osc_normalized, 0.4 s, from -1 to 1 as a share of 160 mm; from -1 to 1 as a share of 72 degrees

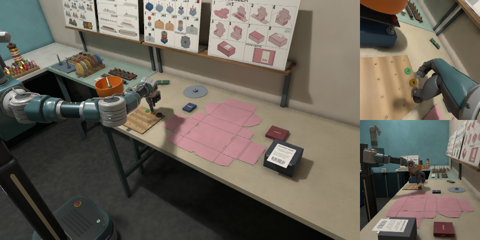R 600 -271 53, 1 0 -100, 75 67 1, 37, tips 15 21 124, 24 73 125, 6 73 125, -10 40 66, -22 39 60. Base. Camera -201 -1170 834, 60 53 -60, 61 -79 -9

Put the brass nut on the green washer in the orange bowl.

[0.004, 0.011, -0.111, 0.000, 0.000, 0.000, 0.22, 0.000, 0.000, 0.000, 0.000, 0.000, 0.000, 0.000, 0.000, 0.000, 0.000, 0.000, 0.000, 0.000, 0.000, 0.000, 0.000, 0.000, 0.000]
